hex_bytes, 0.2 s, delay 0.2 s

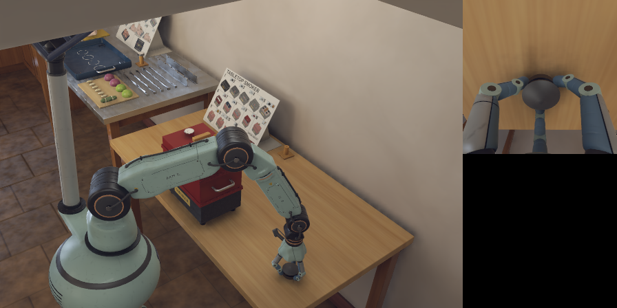R 229 1285 1107, 0 100 0, 99 0 10, 46, tips 0 -29 146, 28 16 146, -27 16 146. Base. Camera 1301, 1 58 82, 100 -2 0

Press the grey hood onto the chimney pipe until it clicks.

7FF801742800800800C78800800800800800800800800800800800800
